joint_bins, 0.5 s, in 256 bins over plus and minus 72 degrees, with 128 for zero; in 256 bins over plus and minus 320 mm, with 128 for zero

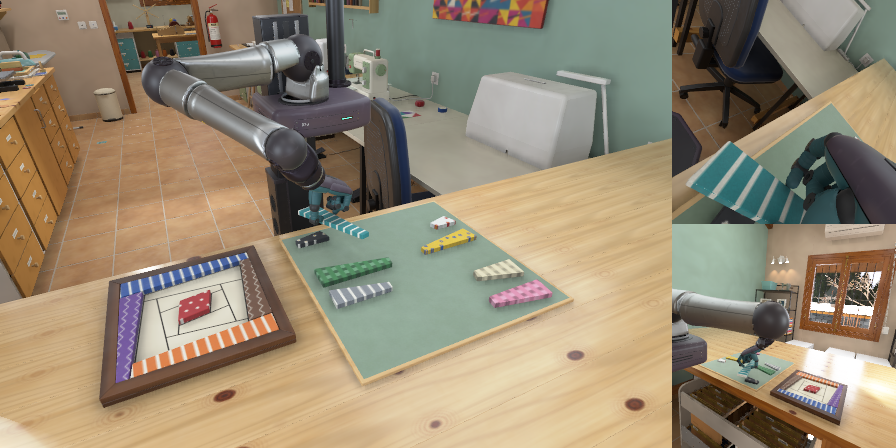R joints 76 91 74 106 -57 73 -92, 381 -66 65, 0 1 -100, -38 93 0, 20, tips 17 22 107, 17 70 108, 6 45 63, -10 43 55, -22 42 51. Torso joints 873. Base. Camera 1135 -361 536, -79 33 -51, 40 92 -3

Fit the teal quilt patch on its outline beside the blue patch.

156 125 126 124 128 103 158 13 128 128 128 128 128 128 128 128 128 128 128 128 128 128 128 128 128 128 128
